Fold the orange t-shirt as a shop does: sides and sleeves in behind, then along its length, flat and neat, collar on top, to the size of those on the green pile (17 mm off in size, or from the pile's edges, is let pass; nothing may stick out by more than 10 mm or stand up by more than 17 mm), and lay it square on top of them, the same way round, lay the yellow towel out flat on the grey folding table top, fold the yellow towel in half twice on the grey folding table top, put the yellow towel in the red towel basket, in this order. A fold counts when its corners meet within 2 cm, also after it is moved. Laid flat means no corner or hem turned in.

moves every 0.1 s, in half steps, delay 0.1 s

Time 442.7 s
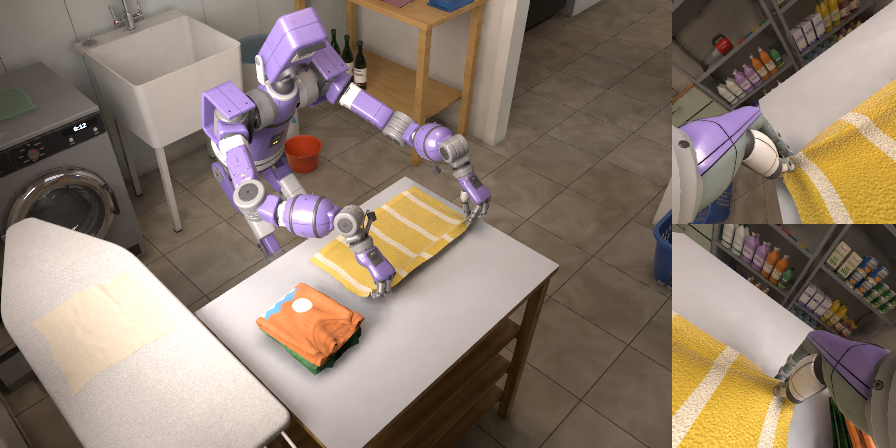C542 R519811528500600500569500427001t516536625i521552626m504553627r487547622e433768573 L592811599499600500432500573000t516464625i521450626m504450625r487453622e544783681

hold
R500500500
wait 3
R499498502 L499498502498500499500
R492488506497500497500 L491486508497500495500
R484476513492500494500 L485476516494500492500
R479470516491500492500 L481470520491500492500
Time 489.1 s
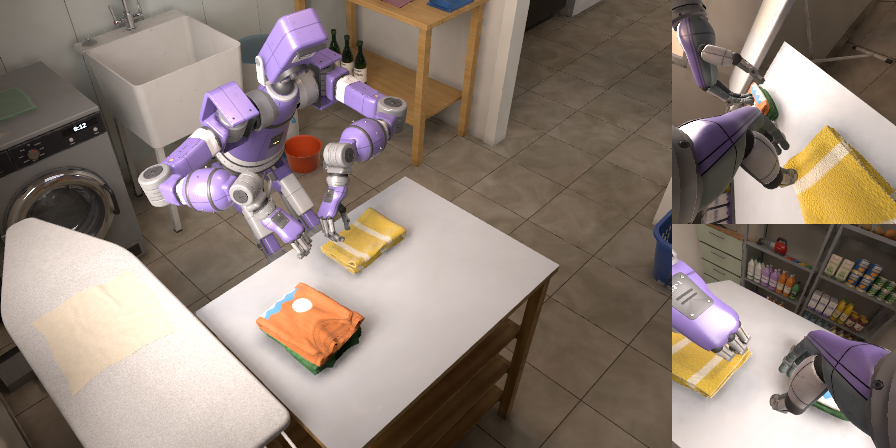C542 R464787548515597519577500436036t515521624i521572626m504573625r488573622e368757580 L493795570539591484564486576031t515477624i521430625m504430625r487430622e533753654

R508500506496502502500 L516488515498470512500
R509500508496502505500 L517488517500470513500
R509500508496502505500 L517488517498470512500
R508500509497502503500 L517490517498470512500
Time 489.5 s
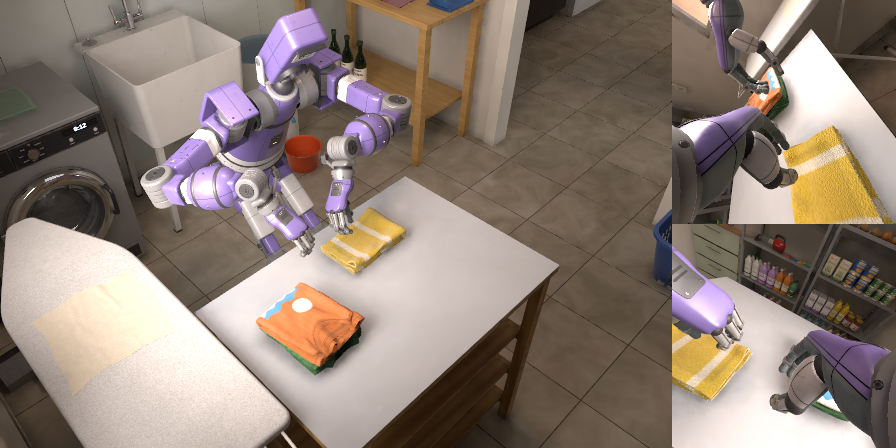C542 R466787550513598516576500435036t515521624i521572626m504573625r488573622e370757579 L497792574533594491546493589031t515477624i521430625m504430625r487430622e537753658

R508500509496502502500 L516488518498470512500e514496517
R509500508496502502500 L518488520498470512500e516490518
R509498508497504503500 L517488517498472512500e514496517
R511500509497504503500 L519488518498470512500
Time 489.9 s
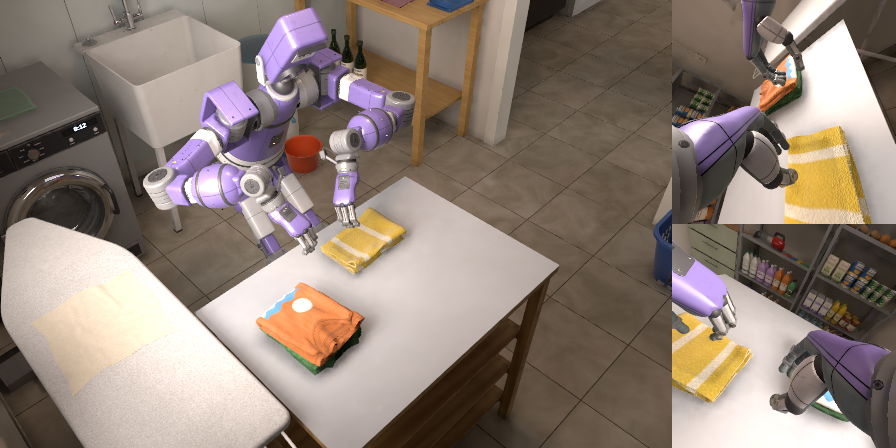C542 R467787551512598513575500433036t515521624i521572626m504573625r488573622e372758578 L500790578526597496525498597031t515477624i521430625m504430625r487430622e540753662

R509500508496502505500 L517488517498470512500
R509500508496502505500 L517490517498470512500
R514500511497502503500 L520494519500470510500
R517500514495502503500 L521496522498468509500
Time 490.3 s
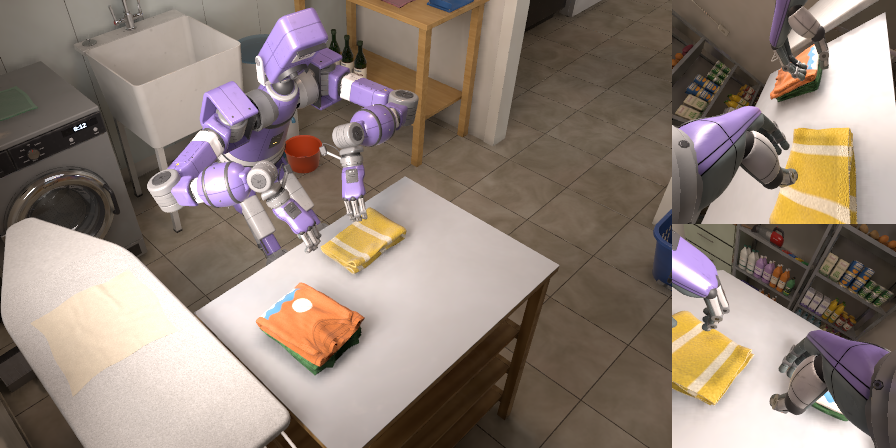C542 R469786553509599510573500432036t515521624i521572626m504573625r488573622e375759576 L503788581518598499505500600031t515477624i521430625m504430625r487430622e542753665

R517500517495502503500 L524498522496466507500
R517500517496504505500 L522498521498468506500
R519500515496504505500 L521498522499468507500
R519500515496502505500 L521498522499468507500e508496512
